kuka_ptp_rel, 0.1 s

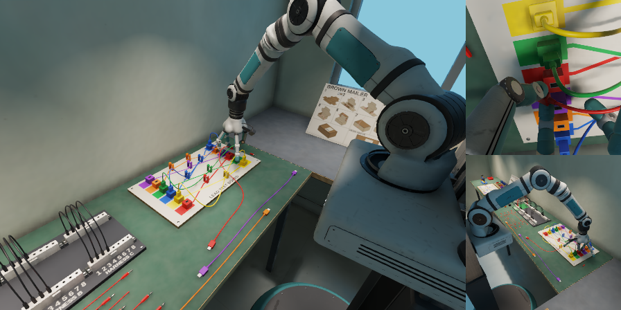R joints 26 57 83 0 39 -47, 607 -269 826, 1 0 -100, 93 36 1, 40, tips 0 -6 145, 111 -36 130, 34 46 146, -9 19 150, -111 -36 130. Torso joints 735. Base. Camera 162 532 1367, 41 -74 -54, -85 -52 7

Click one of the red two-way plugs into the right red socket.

PTP_REL {A1 -1.02, A2 -0.68, A3 1.06, A4 -0.01, A5 -0.38, A6 1.03}
GRIP(25.0)
